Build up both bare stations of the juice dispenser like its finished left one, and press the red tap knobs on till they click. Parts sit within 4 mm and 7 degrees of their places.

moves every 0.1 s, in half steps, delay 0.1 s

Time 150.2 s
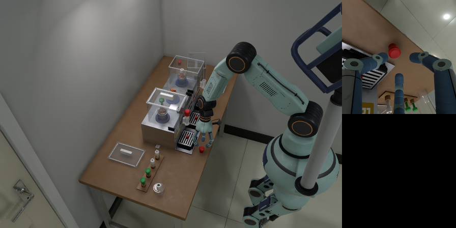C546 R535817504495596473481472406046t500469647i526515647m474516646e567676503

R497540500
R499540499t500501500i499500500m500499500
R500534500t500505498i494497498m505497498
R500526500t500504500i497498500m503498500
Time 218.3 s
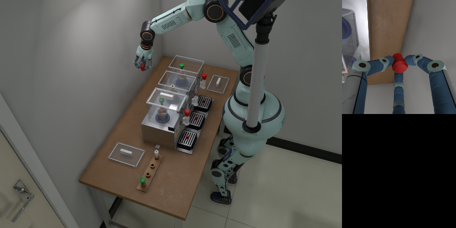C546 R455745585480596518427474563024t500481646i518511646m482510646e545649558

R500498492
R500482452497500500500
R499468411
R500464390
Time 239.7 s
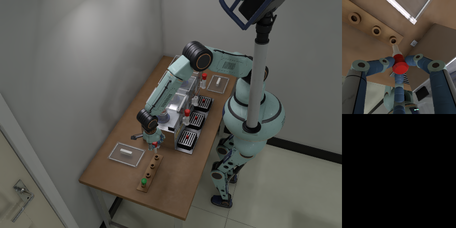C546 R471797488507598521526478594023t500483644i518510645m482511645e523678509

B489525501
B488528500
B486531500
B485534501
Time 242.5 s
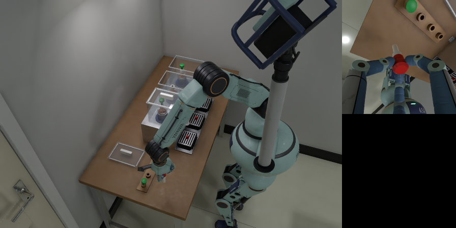C546 R483792441506598521525478594023t500483644i518511646m483511645e532666461

R570456569500496497500
R567456571500492497500
R563458573499484499500
R557460573496474499500
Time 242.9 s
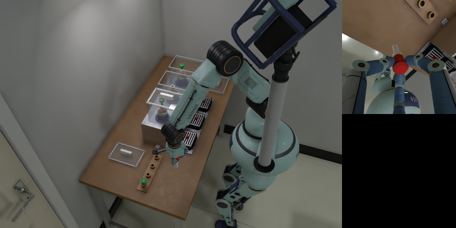C546 R501780458506598521523479595023t500483644i518511646m483511645e545652472

R553462571496468499500
R547464568497468497500
R543466570499468499500i473484483
R539468571499466499500
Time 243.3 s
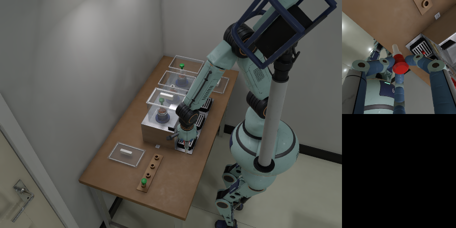C546 R513772473501598518501482598023t500483644i518511646m483511645e560641483

R539468574499466499500
R536468574497466500500
R532470575499466501500
R529472578500466500500
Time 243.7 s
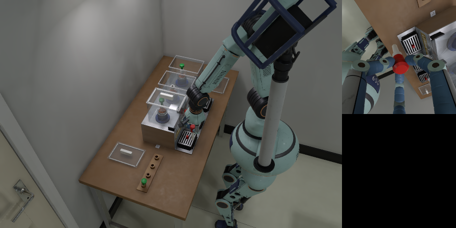C546 R520766487497599516479484596023t500483644i518510646m483511645e576635491

R525472579500466500500
R522472579500466500500
R520474581503466500500
R518476584503466500500
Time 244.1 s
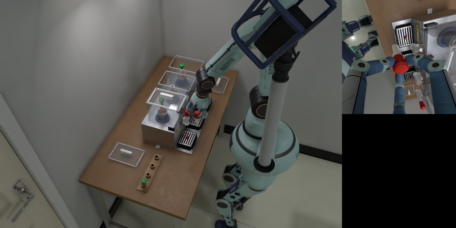C546 R526760505492599512455485588023t500483644i518510646m483511645e591633493

R515476586501466501500
R510478585501466501500
R508480588501466501500
R505482591503466503500
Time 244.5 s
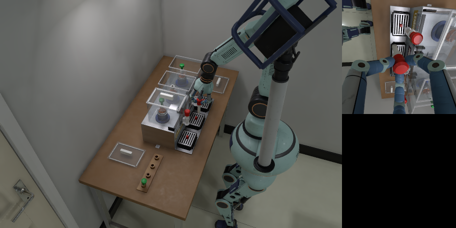C546 R530754525487599510431484571023t500483644i518510646m483511645e595633491

R502486591504466501500t500523486m528484482
R501492589504466501500
R496504585503468503500
R495516578503472503500
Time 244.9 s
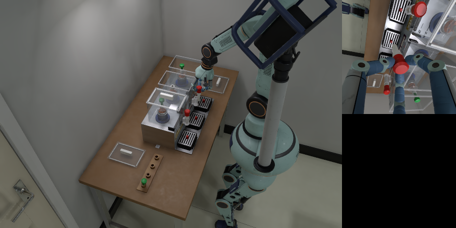C546 R531751545483598507416481551023t500483644i518511646m483512645e589633494

R497526557504480501500
R497526534503488500500
R497516514
hold
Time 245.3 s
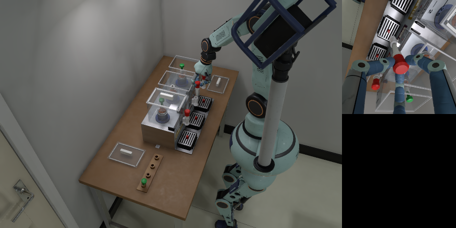C546 R530755557480598505409480536023t500483644i518511646m483512645e581635503

R501500499501500501500
hold
hold
hold
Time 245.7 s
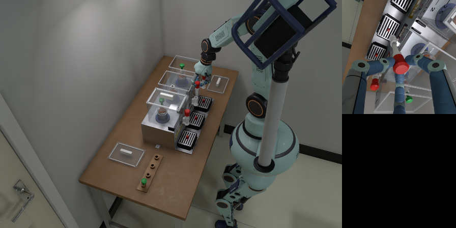C546 R530756558480598506409479536023t500483644i518511646m483512645e581635504

R499504499501500501500i472485482m527483482
R499510499503500503500
R499512499503500503500
R500512500
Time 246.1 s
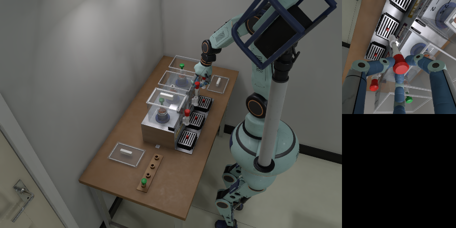C546 R530757558478597507409477536023t500483644i518511646m483511645e581635504

R500510500501500501500
R500510500
R500512500
R500512500
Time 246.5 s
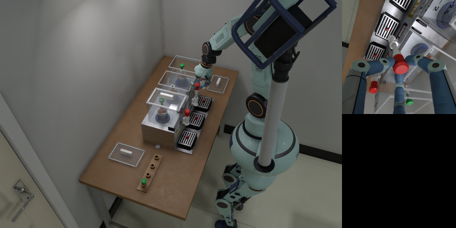C546 R530760558477597508410476535023t500483644i518511646m483511645e580636505

R500510500
R500510500
R500512500
R500512500
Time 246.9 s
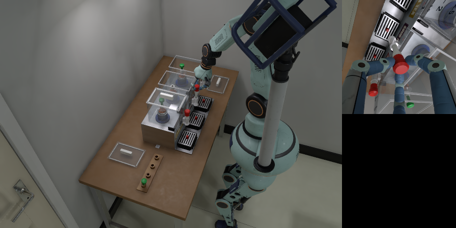C546 R530762558477597508410476536023t500483644i518511646m483511645e579636507

R500510500
R500510500
R500510500
R500512500
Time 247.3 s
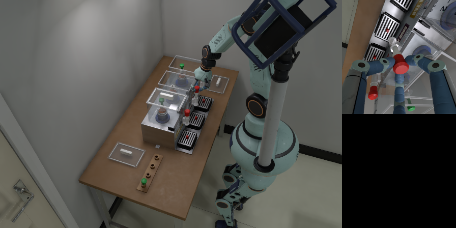C546 R530765558477597508410476536023t500483644i518511646m483511645e577637508

R500512500
R500510500
R500510500
R500512500
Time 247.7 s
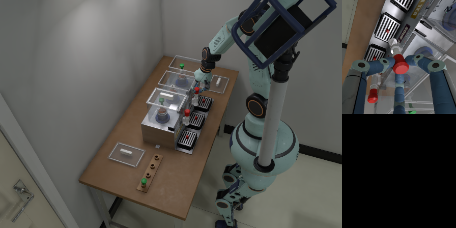C546 R530767558478597508410476536023t500483644i518511646m483511645e576638510

R500512500
R500510500
R500510500
R501510499
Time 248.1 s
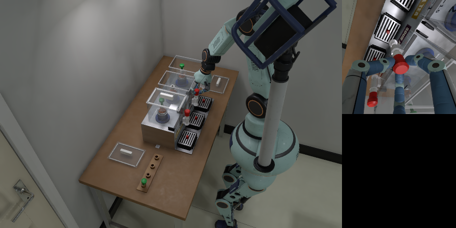C546 R530770558478597508410476535023t500483644i518511646m483511645e574638512

R501512499
R500512500
R500512500
hold
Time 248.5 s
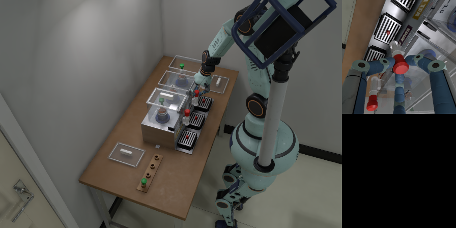C546 R530772558478597508410476535023t500483644i518511646m483511645e573639514

R501504499
hold
R500502500
R500500500
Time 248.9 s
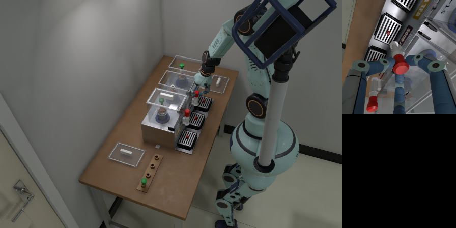C546 R530773558477597508410476535023t500484643i518511646m483512645e572640514

hold
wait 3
Rt500513493i484490492m517490492
Rt500501500i498499500m502499500
Rt500498500i501501500m499501500
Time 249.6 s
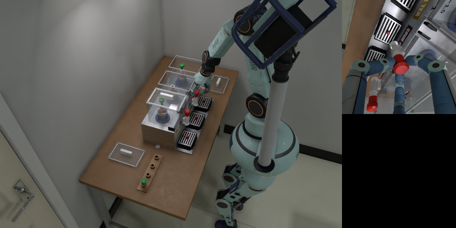C546 R530773558477597508410476535023t500484644i518511646m482512645e572639514

Rt500496500i503502500m497501500
Rt500492500i506503499m495502499
Rt500490502i506503500m493502500
Ri505502500
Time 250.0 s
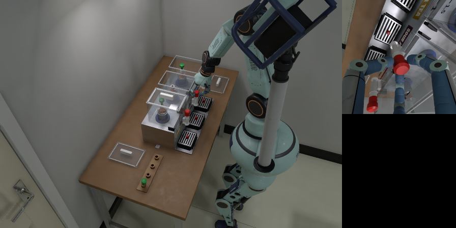C546 R530773558477597508410476535029t500481644i521513646m480513646e572640514

Rt500495502m497501501
R500490500i501500500
R499468501
R499442501
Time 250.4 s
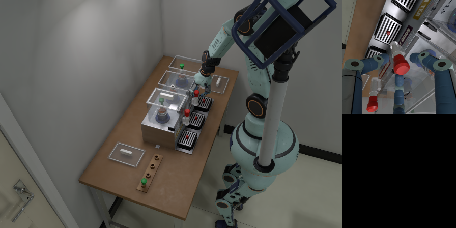C546 R530772558478597508410476536044t500471646i526516646m474515646e573639513

R500420500t500499500
R497410500i499499500
R492414497497498500500
R477422491
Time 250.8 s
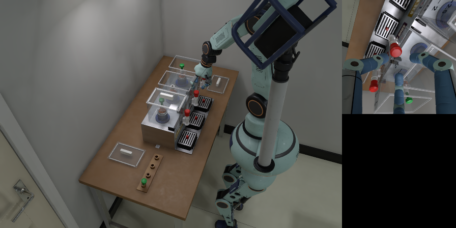C546 R530758558477597508410476535044t500470646i526515646m474515647e582635503

R455434483494496500500
R439442473492494500500
R434446467490496498500
R431448461490496498500
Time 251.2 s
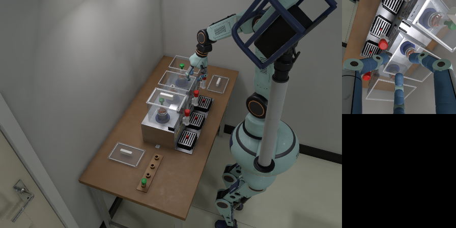C546 R521740554477597503409478534043t500470646i525515646m474515647e586634497

R430452457492496497500
R430456451493496496500
R428462447493498496500
R428470444493498496500
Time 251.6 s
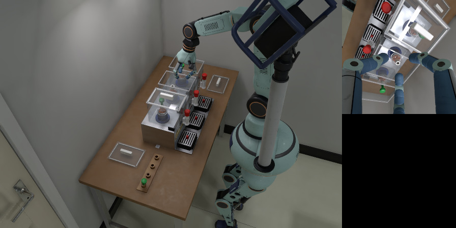C546 R506729544481598497407482532043t500470646i525515646m474515647e583635498

R428478441494500494500
R430490440496500493500
R430502437496500493500
R430512434497502494500
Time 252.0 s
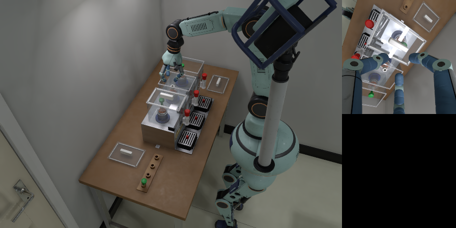C546 R490724531486599493406489532043t500470646i525515646m474515647e574636500

R433522434500502494500
R437530433500502494500
R443538433499502496500
R446544433500502497500
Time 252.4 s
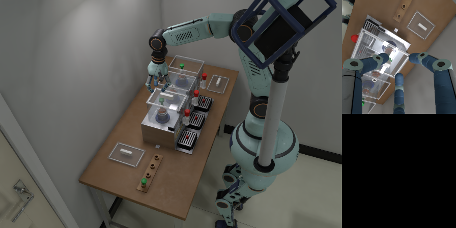C546 R476729516492599493406494534043t500470646i525515646m474515647e561641500

R450548434501502499500
R455552434501502499500
R461558435501500496500
R464560435
